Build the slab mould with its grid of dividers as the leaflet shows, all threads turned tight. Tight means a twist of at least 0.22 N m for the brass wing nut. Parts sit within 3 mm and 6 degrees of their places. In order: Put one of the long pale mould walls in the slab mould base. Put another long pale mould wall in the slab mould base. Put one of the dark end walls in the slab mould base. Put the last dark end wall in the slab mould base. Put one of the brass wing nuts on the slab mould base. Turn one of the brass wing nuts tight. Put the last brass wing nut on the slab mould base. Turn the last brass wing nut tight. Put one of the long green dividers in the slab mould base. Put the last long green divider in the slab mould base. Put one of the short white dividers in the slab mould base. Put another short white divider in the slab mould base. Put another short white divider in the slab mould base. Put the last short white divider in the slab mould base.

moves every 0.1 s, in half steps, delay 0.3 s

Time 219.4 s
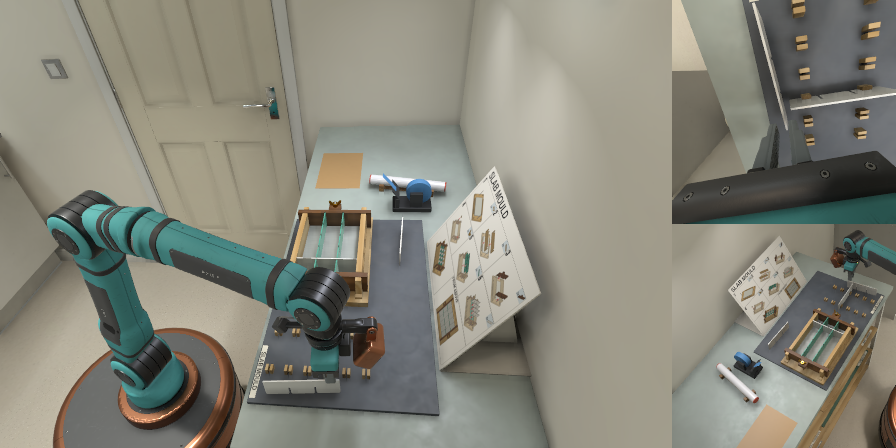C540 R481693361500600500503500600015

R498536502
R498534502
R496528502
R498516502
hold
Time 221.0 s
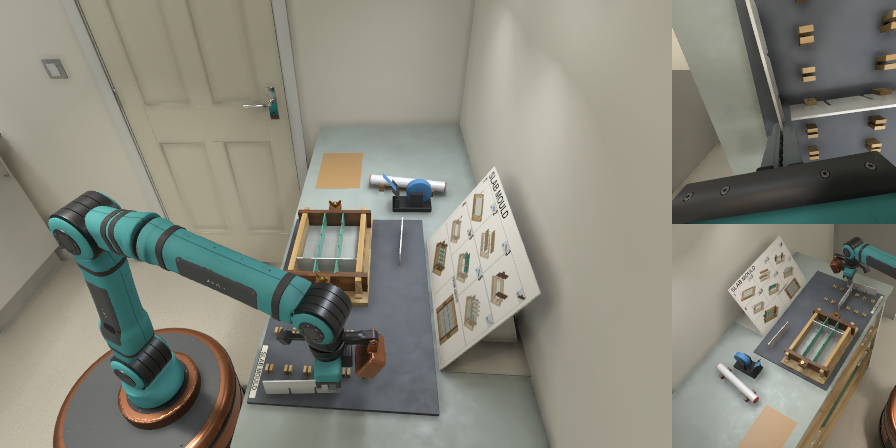C540 R481702362500600500502500600002

R500390516
R503390532500502500500
R507412568
R512442600500502500500
R515470624500502500500
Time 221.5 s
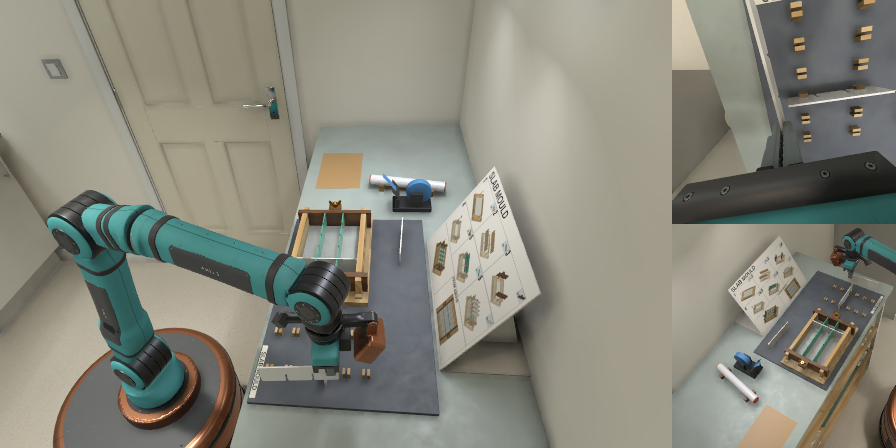C540 R481685363500600500502500600002

R516486632500504500500
R516494632
R515496634502504500500
R516498633502504500500
R516498633
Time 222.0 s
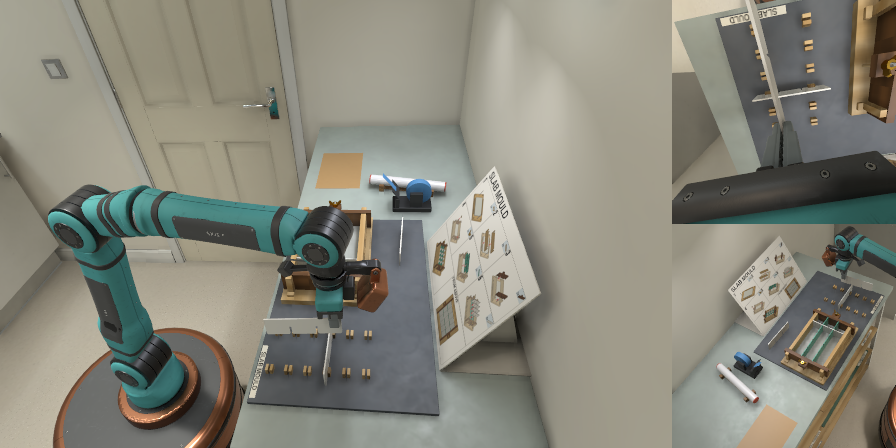C540 R485675386500600500504500600002

R517498633500504500500
R518498633
R517498633502504500500
R516498633
R516498633502504500500
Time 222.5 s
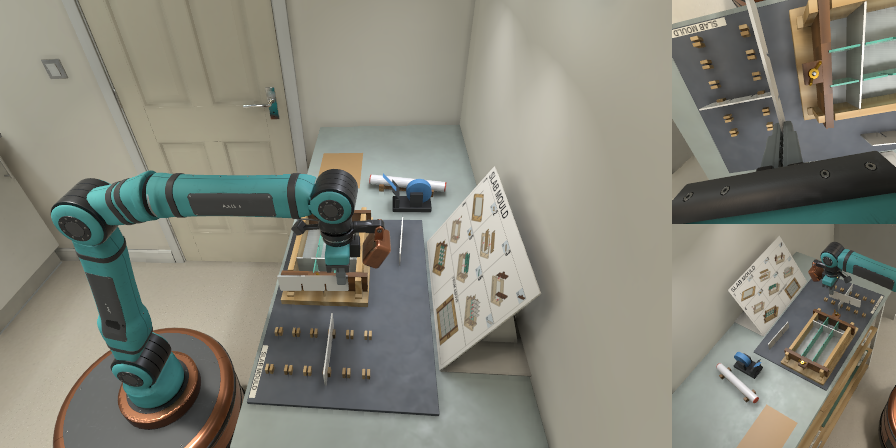C540 R489675414500600499507501600002

R517500631
R514510621
R512520603500502500500
R508528570
R504530540
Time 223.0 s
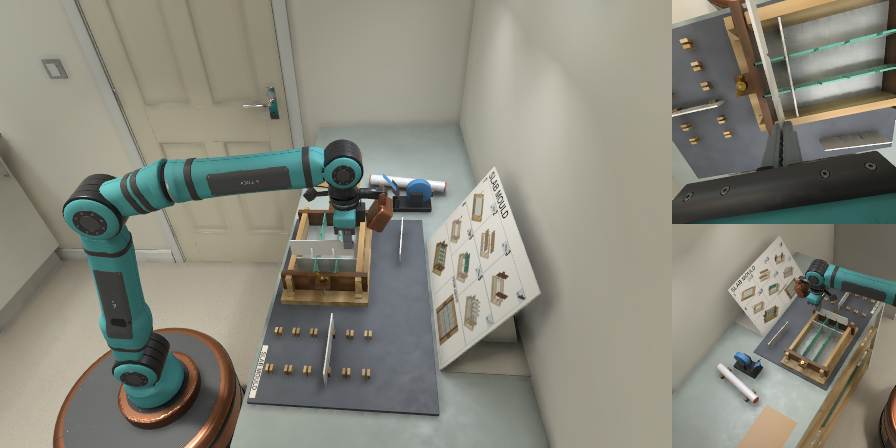C540 R493675443500600500509500600002

R502520516
hold
R498500500
hold
hold
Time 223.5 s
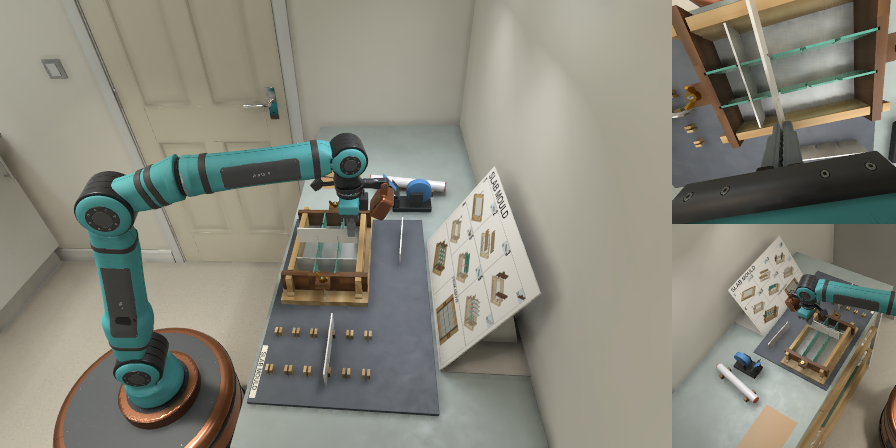C540 R495681456500600500510500600002

hold
hold
R498498498
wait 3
R498506500
R498516500
R498526500
R498532498
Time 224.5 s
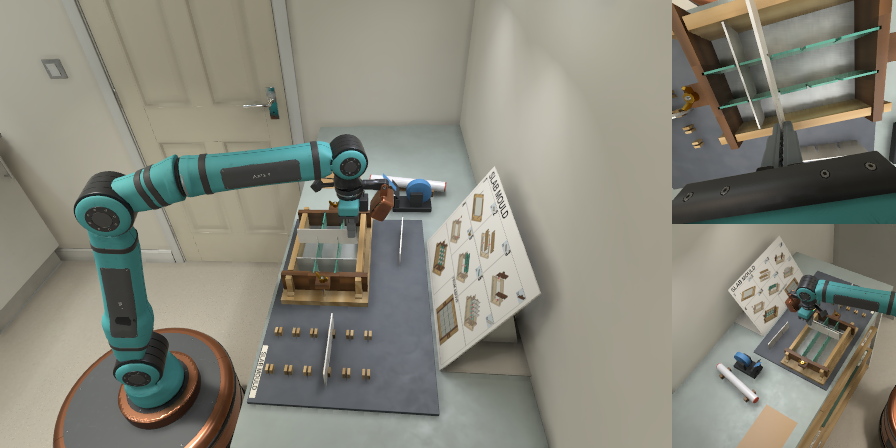C540 R495682455500600500510500599002

R498534498
R498536500
R498536500
R498536500
R498532500
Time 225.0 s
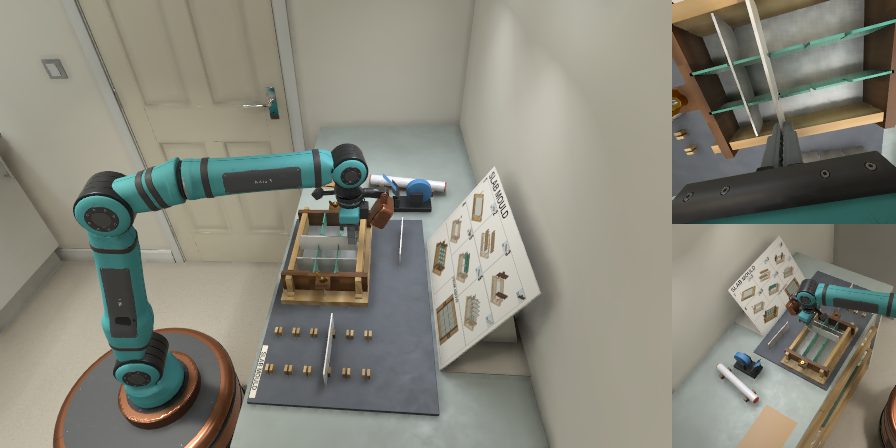C540 R495689455500600500510500599002

R498528500
R496518500
hold
hold
hold
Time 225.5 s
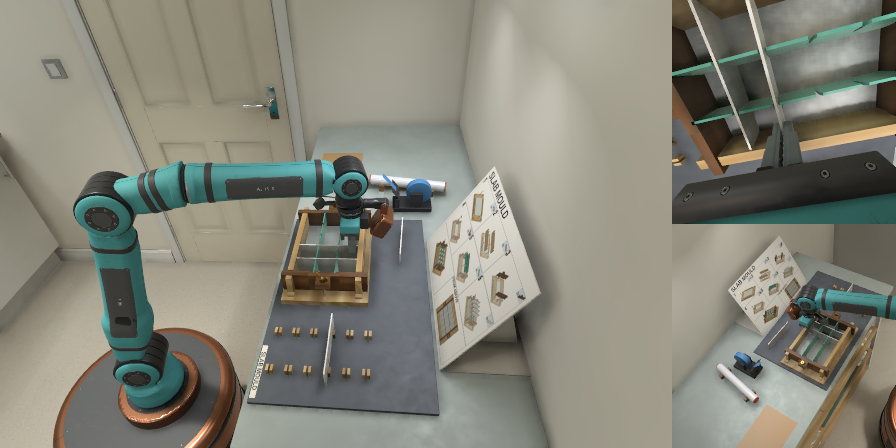C540 R495696455500600500510500599002

R498498500500500500510
R498498500500500500509
hold
hold
hold
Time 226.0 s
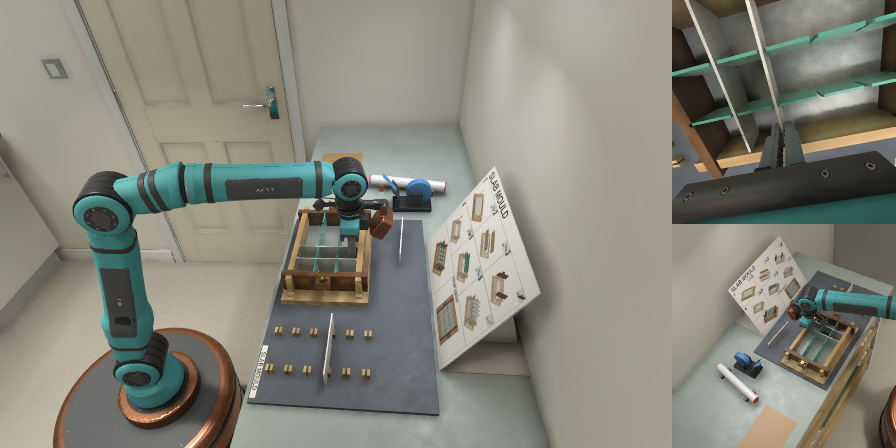C540 R495696455500600500510500599011

hold
R498480500500500500504
R498460498500502500500
R497436486500508498500
R493426471500516498500
R488440449500528500500
R482464432500538500500
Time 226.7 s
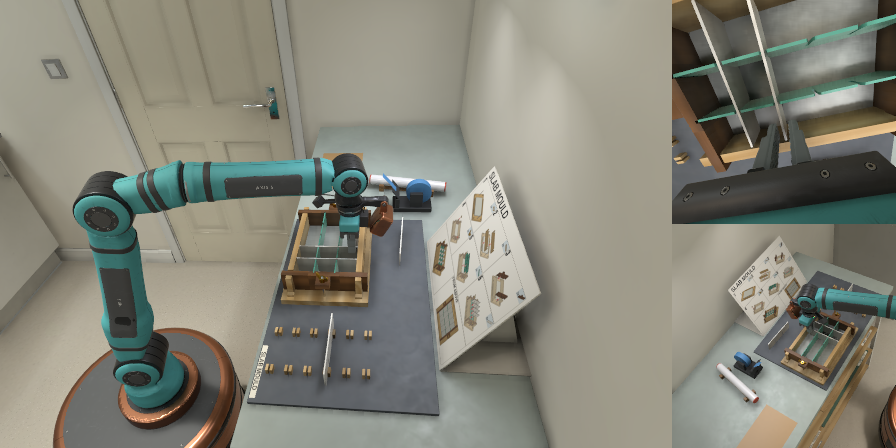C540 R494691455500600500512500599015

R481486420500544500500
R479494419500546500500
R481498418500546500500
R481498417500546500500
R480498416500546500500
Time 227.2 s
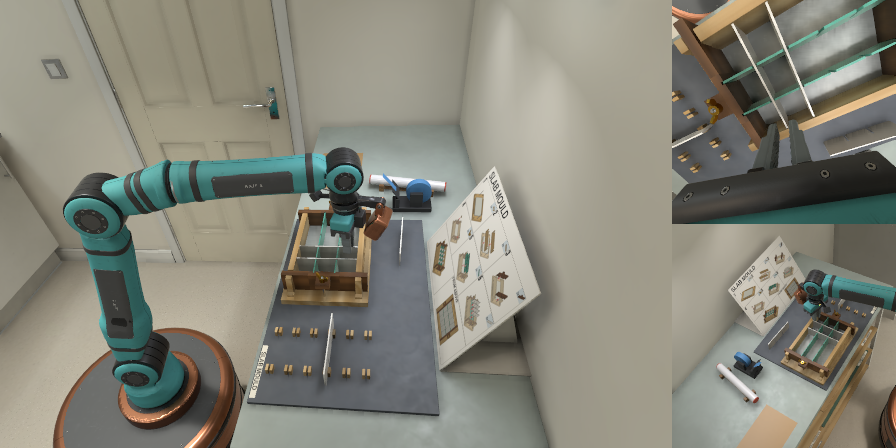C540 R491683441500600500538500592015

R479498417500546500500
R479498417500546500500
R481498418498546501500
R481496417499546501500
R480498419497546500500
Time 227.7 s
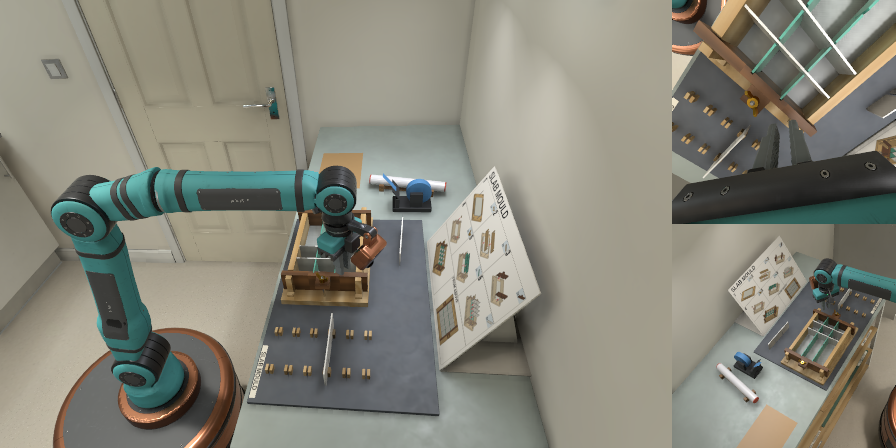C540 R488683422500600501568499573015

R479498418498546499500
R479498419498546499500
R479496418500546500500
R481498418500546500500
R480498418500546500500
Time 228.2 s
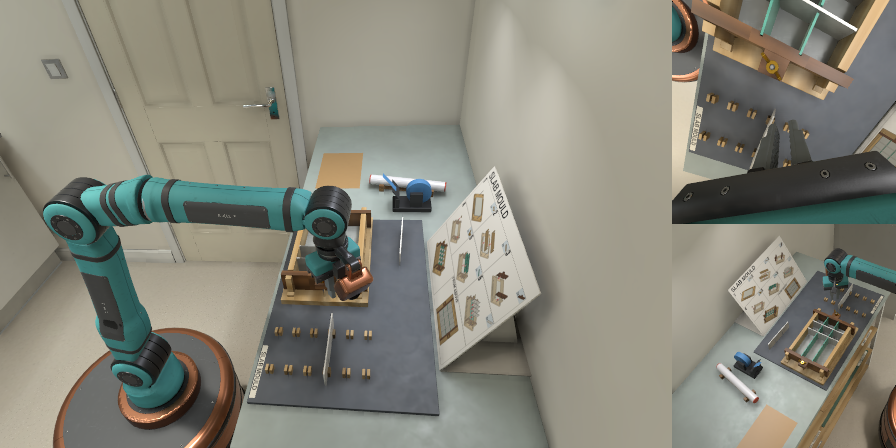C540 R484683404500600500589499545015

R481498418497546501500
R480498418498546501500
R480504421498544500500
R482520431500540500500
R485538443500532500500
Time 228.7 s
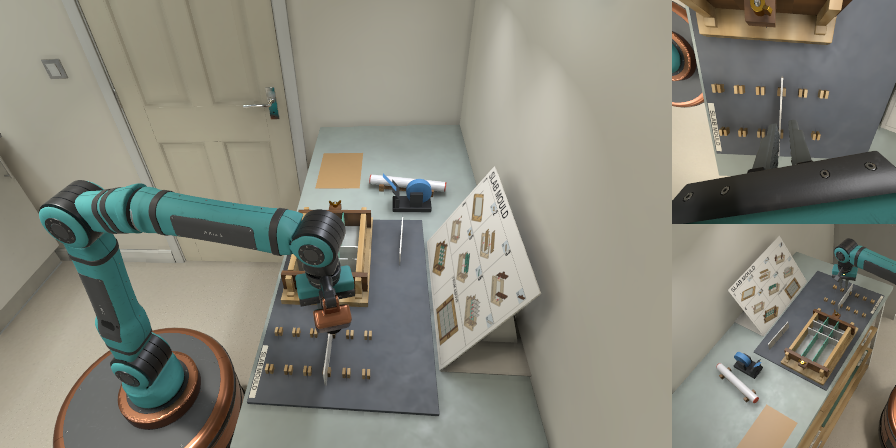C540 R480684386500600500599500511015

R491546464500520500500
R495540484
R496524498
R496510502498500500500
hold
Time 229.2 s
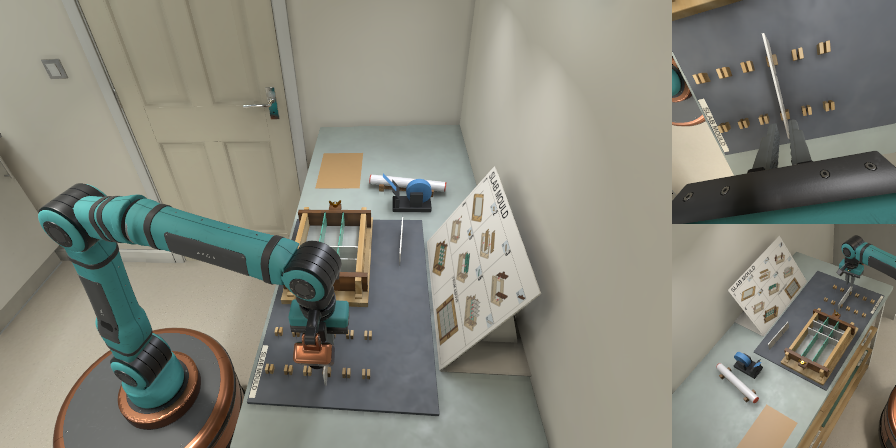C540 R478691374500600501599500490015

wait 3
R498496502
hold
hold
R498510504
R498522504
R498534504
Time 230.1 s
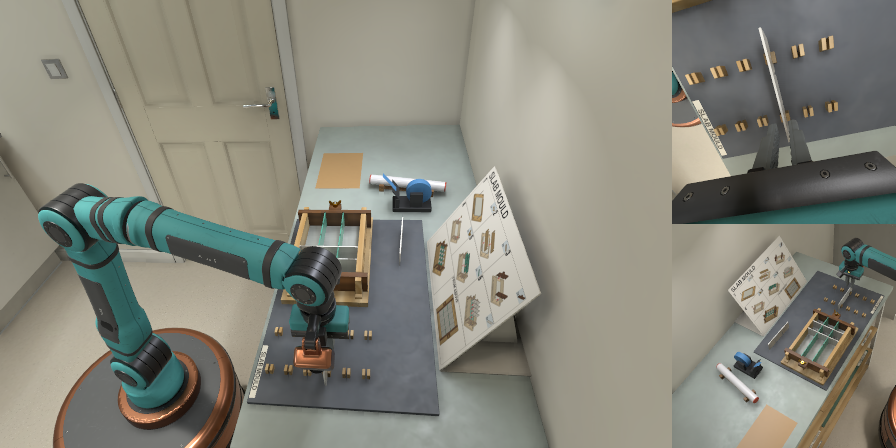C540 R477693374500600500599500490015

R498536502
R496534502
R498528502
hold
R498506502
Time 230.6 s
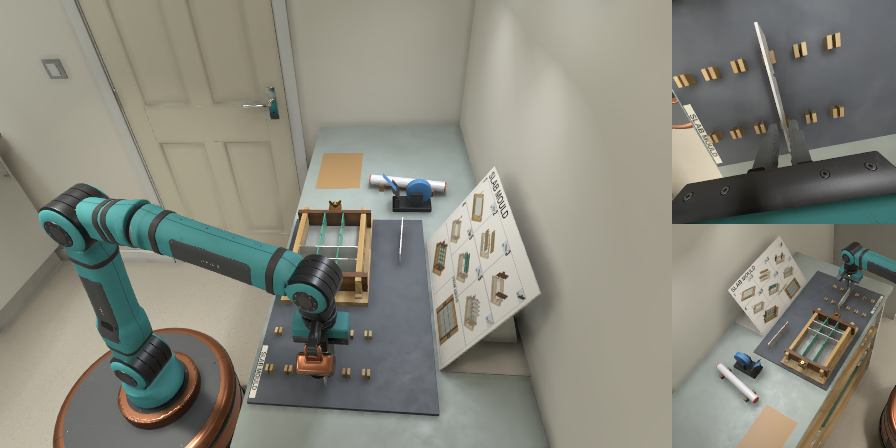C540 R478700375500600500599500490015

hold
hold
R498498500500500500485
hold
hold
hold
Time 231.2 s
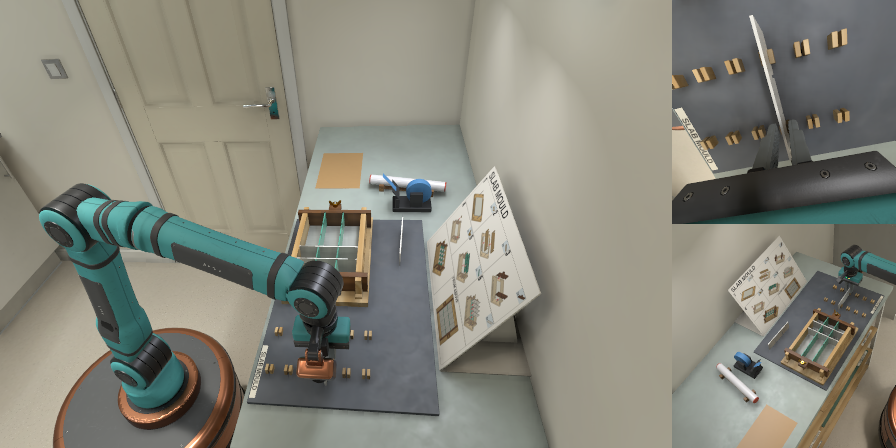C540 R478702375500600500599500490015

R496494502
R496478502
R498458502
R498430502
R498408502
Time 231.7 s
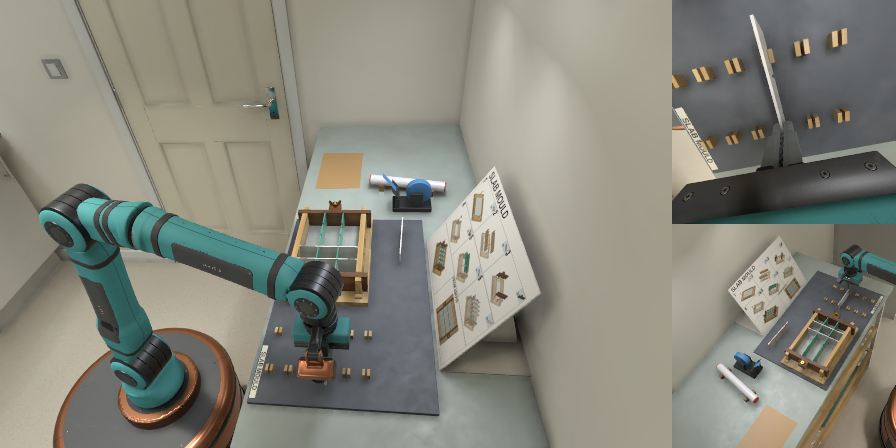C540 R478701375500600500599500490002

R499390512500494500500
R501386526500488500500
R503410552500476500500
R506442576500464500500
R509472592500456500500
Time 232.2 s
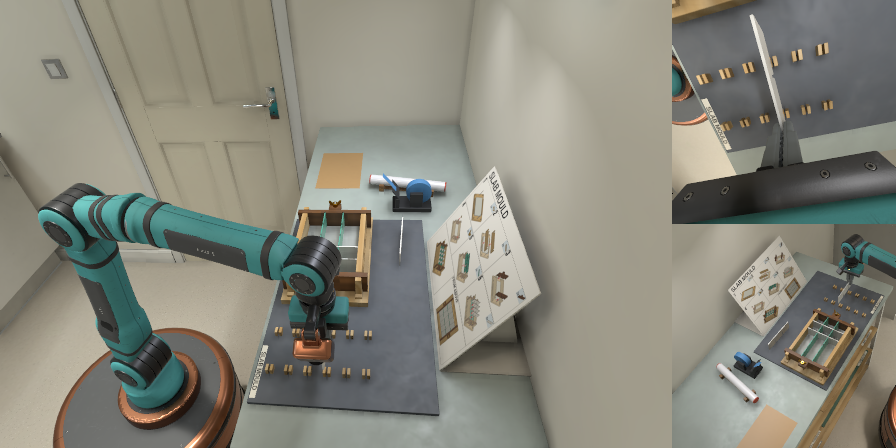C540 R478682376500600500600500493002

R512488596500454500500
R511496595502454500500
R509498595502456500500
R508498596502456499500
R509498597501454498500
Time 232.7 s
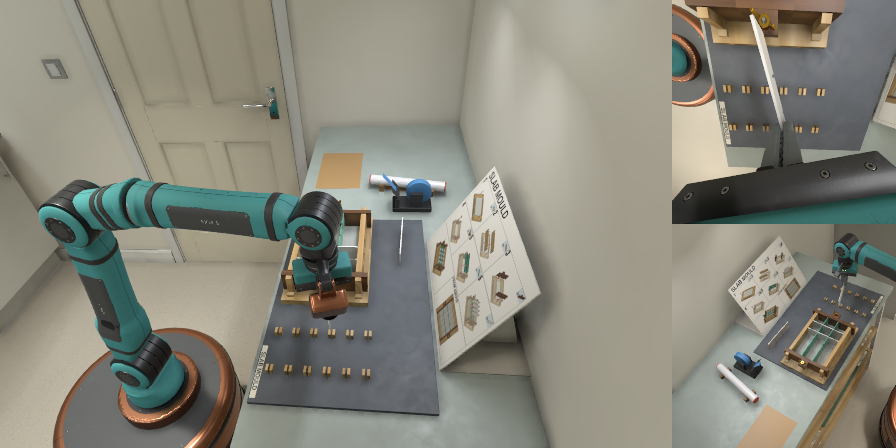C540 R480675395500600499597500523002

R510496596501454498500
R510496595500454500500
R510496595500456500500
R509498595502456501500
R510498596503454500500
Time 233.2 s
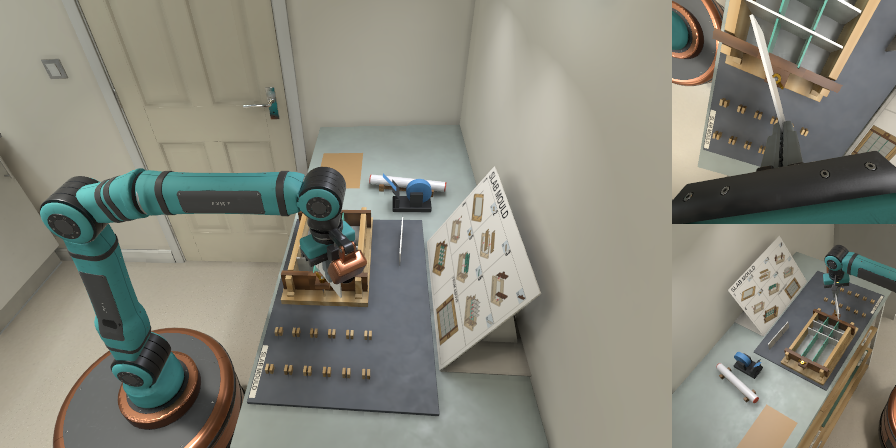C540 R483675415500600500583500555002

R509498596501454498500
R509498595501454499500
R510498594500456500500
R510498594500456500500
R511498595500454500500
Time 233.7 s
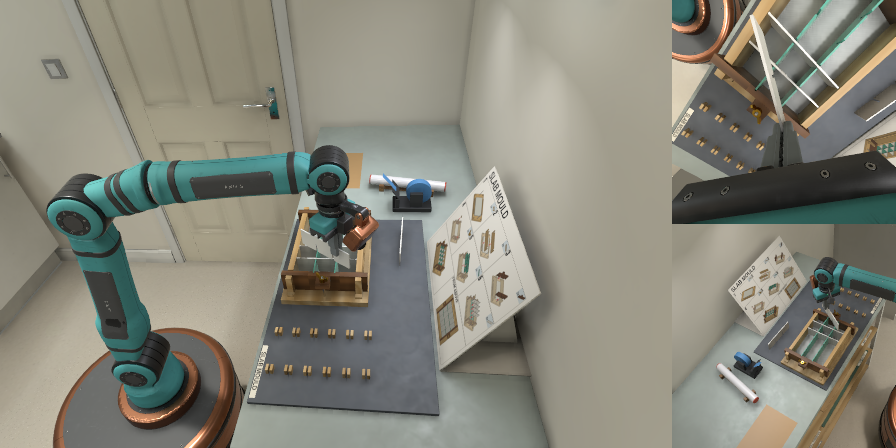C540 R485675436500600500559500580002

R509496595502454499500
R509500592502456499500
R509508586502460499500
R508518577502464501500
R504528554500474502500
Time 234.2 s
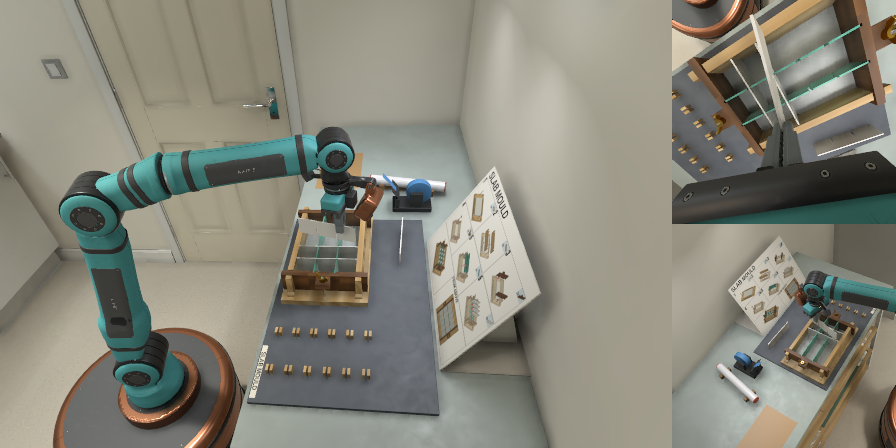C540 R488675457500600499529500596002

R502530532500484500500
R500520512
R498508502
hold
hold
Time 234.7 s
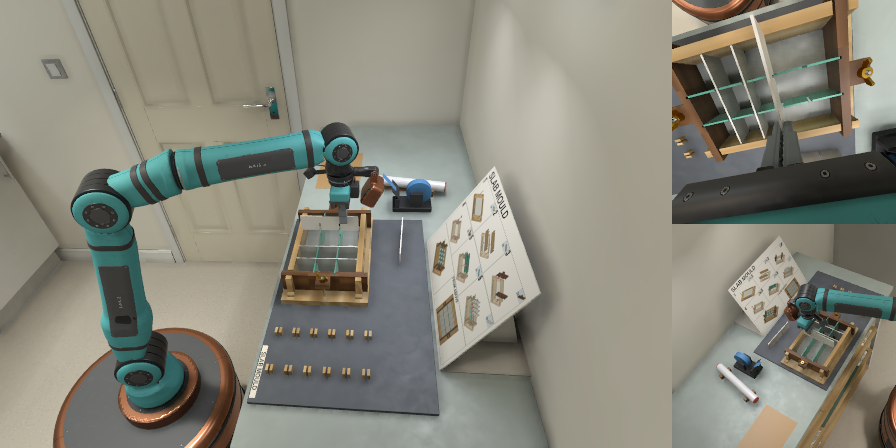C540 R490680468500600500510500599002

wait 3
R498498498
hold
hold
R498506498
R498516496
R498528496
R498532498
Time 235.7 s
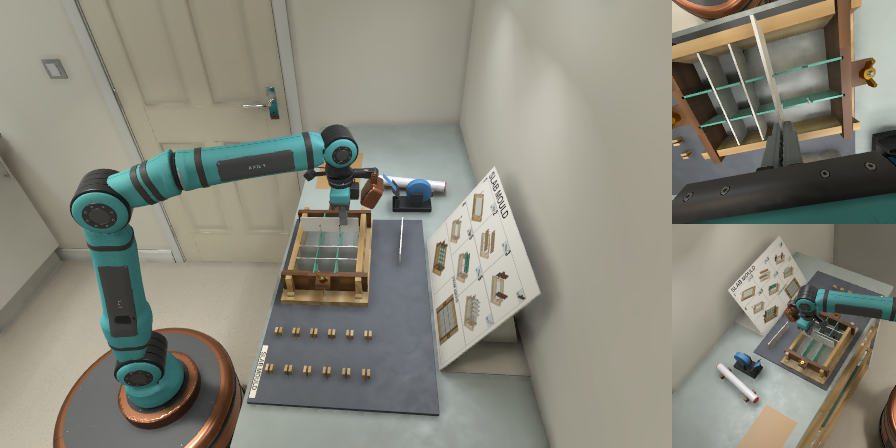C540 R490681468500600500510500599002

R496534500
R498536500
R498534500
R498536498
R498532500
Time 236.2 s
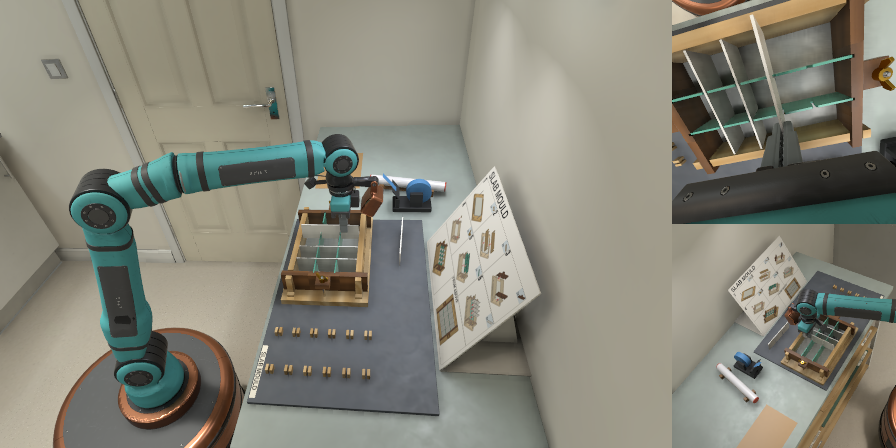C540 R490689468500600500510500599002

R498528500
R498518500
hold
hold
hold
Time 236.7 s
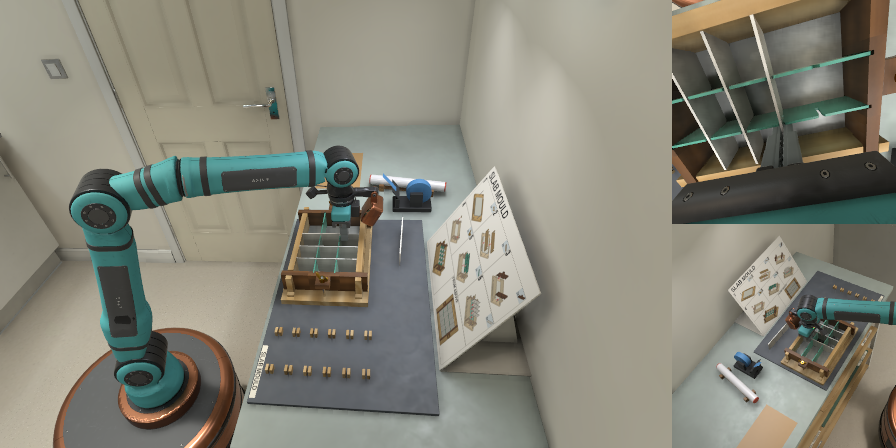C540 R490696468500600500510500599002

R498500498500500500510
R498500498500500500509
hold
hold
R498496500
hold
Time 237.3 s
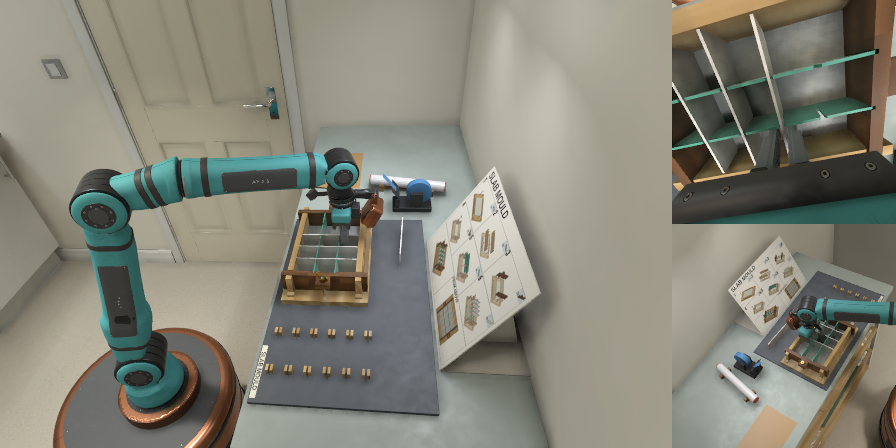C540 R490696468500600500510500599011

hold
hold
R498478500500500500504
R500458500500502500500
R506434499500508500500
R512426497500518500500
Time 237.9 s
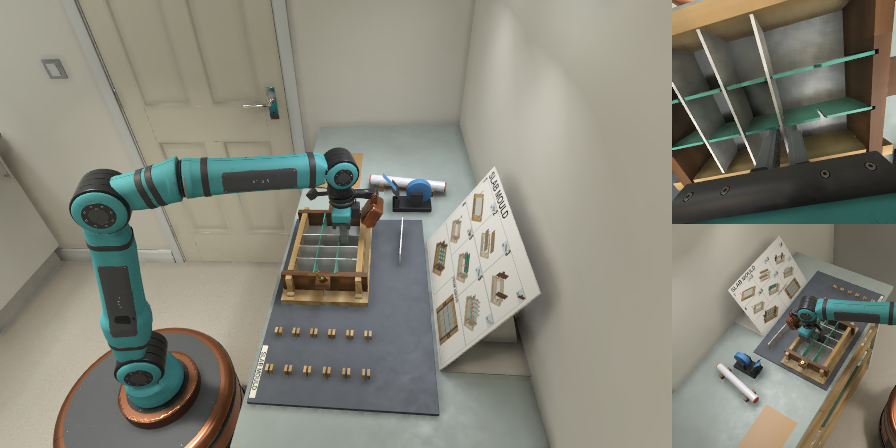C540 R489696468500600500510500599015

R524442495500530500500
R531468493500540500500
R537490493500546500500
R538496494500548500500
R536496494500548500500
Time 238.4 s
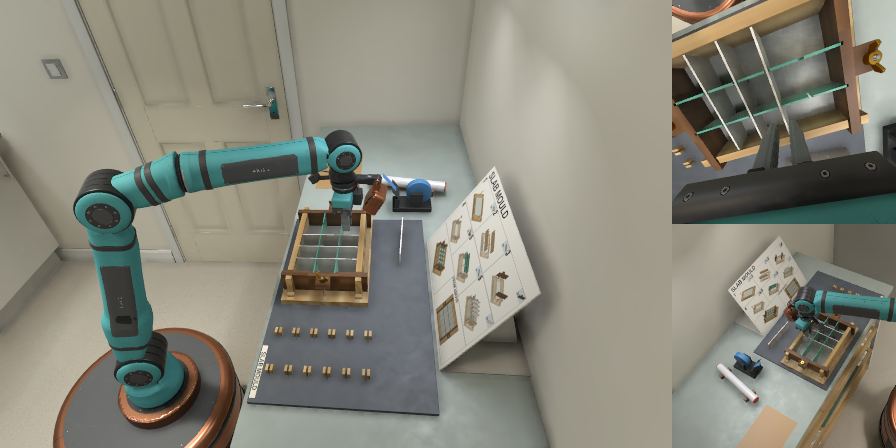C540 R493683467500600500526500597015

R536498493500546500500
R537498494500546500500
R536498494499548498500
R538498495499548498500
R536498493500548500500
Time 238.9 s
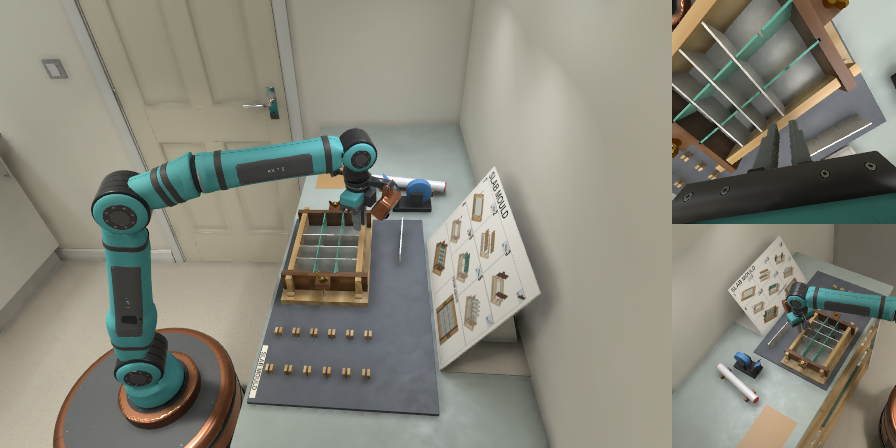C540 R502683466500600500558500581015

R538498493500546500500
R538498493500546500500
R538496494501548498500
R536498493501548498500
R536498493500548500500
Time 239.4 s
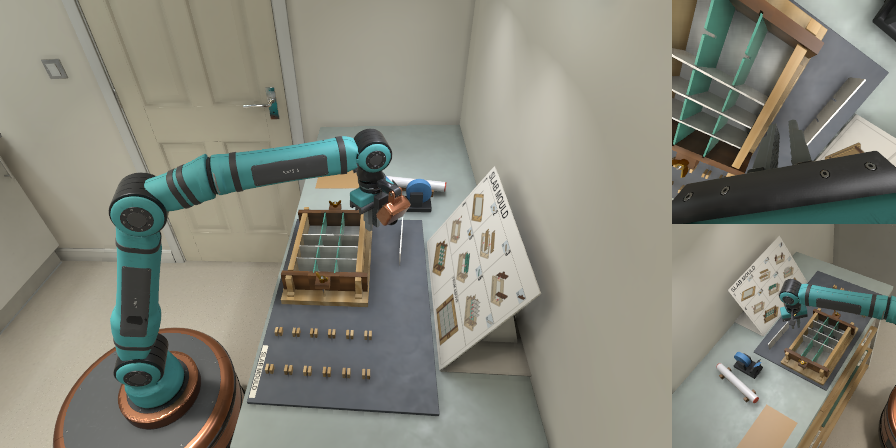C540 R511683465500600500584500555015

R538498493500546500500
R538498495500548500500
R537498494500548500500
R536498494500548500500
R537504495500546500500
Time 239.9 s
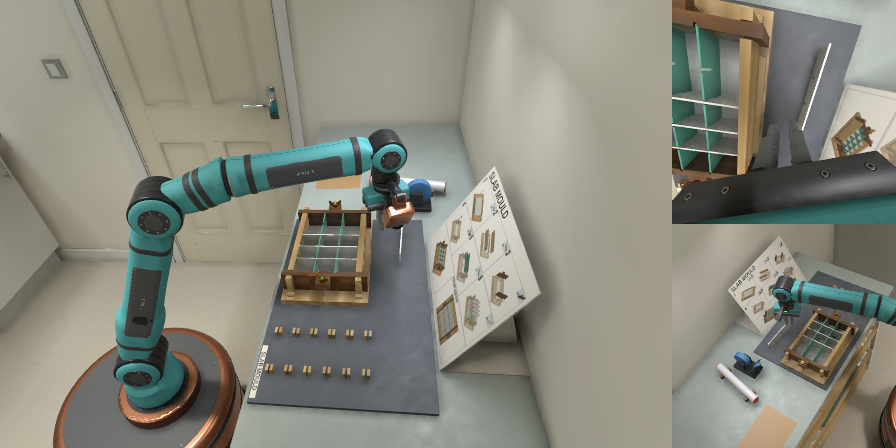C540 R519683463500600500598500521015

R532520494500540500500
R526538496500534500500
R516544497500522500500
R506542499
R500526500
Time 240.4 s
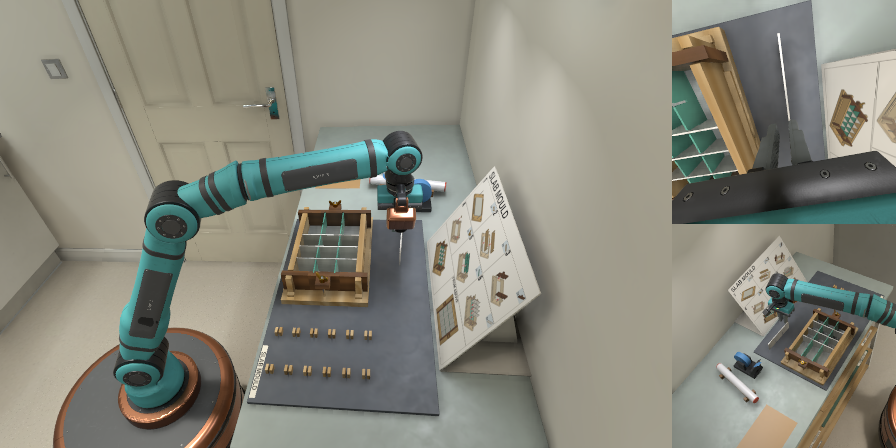C540 R527687462500600500599500488015

hold
hold
hold
R498510500
R496524501
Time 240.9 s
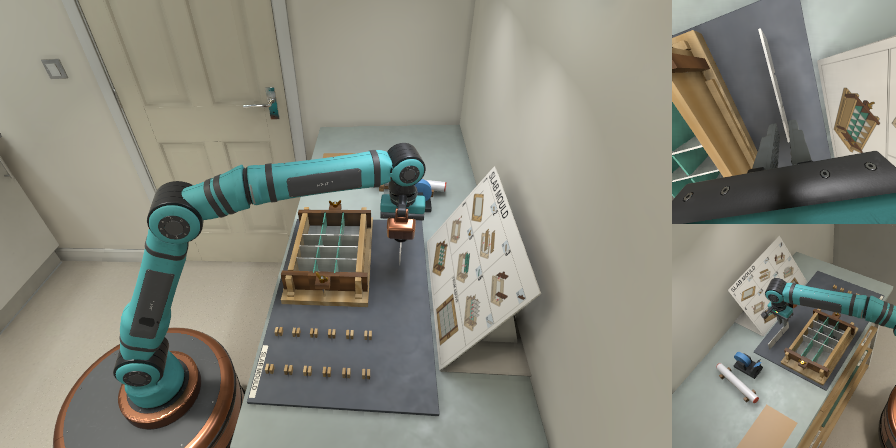C540 R528692462500600500599500484015

R496536501
R496538501
R498536500
R498528500
R498516500
R498506498
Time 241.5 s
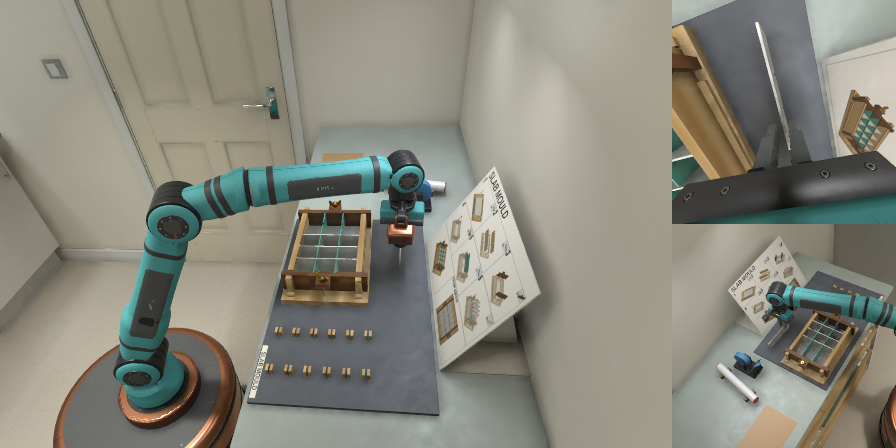C540 R528699462500600500599500484015

hold
hold
hold
R498496500500500498485
hold
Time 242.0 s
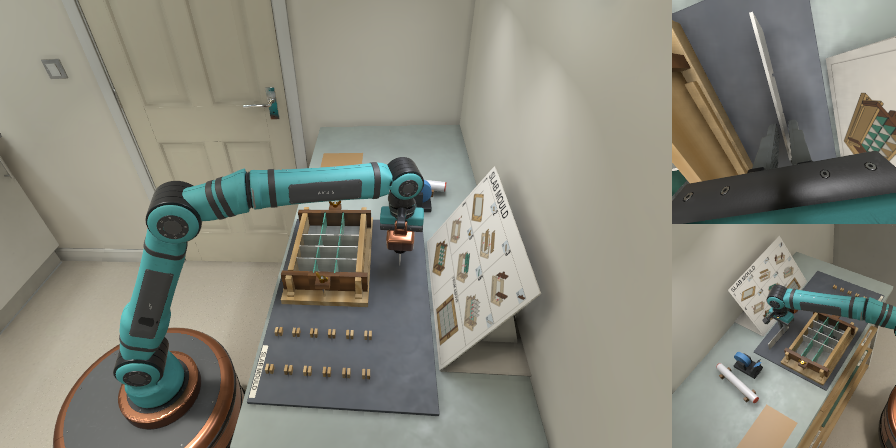C540 R528702462500600500599500484015

hold
R498498500
R498496500
R498478500
R498456500
R498426500
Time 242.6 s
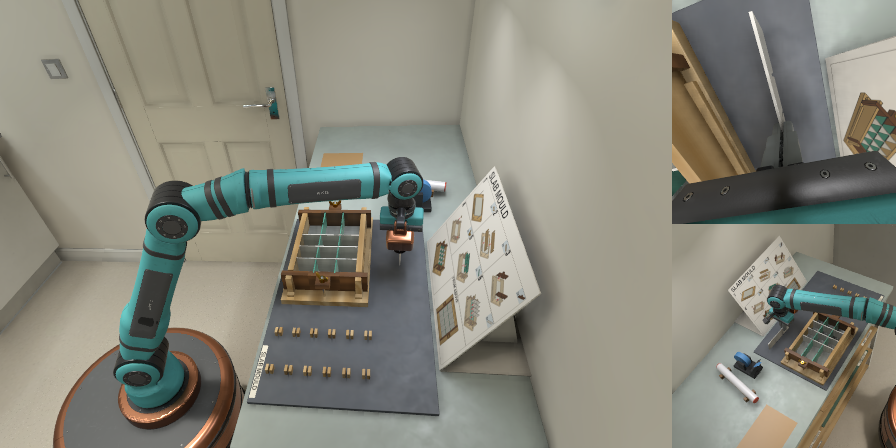C540 R528702462500600500599500484002

R496404501
R492388503500494500500
R485386507500486500500
R475412510500472502500
R468446514500462502500
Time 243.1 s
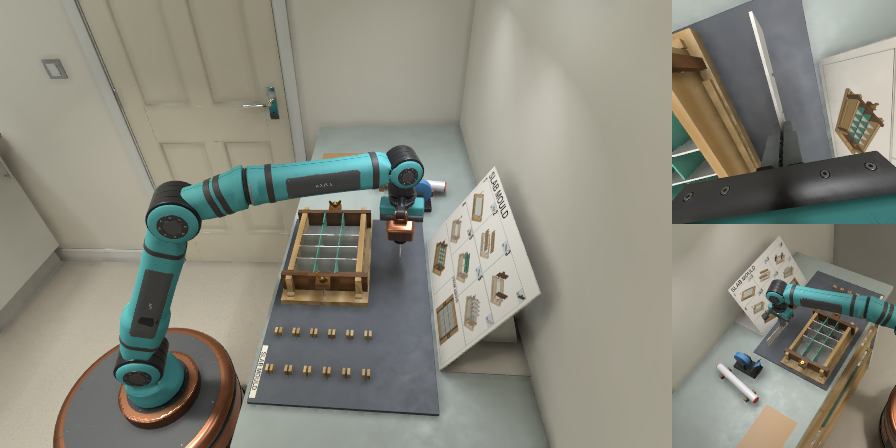C540 R528689462501600500599499484002

R463476517500456500500
R462490519500454500500
R461496518500452500500
R462498518500452500500
R462500517500454500500
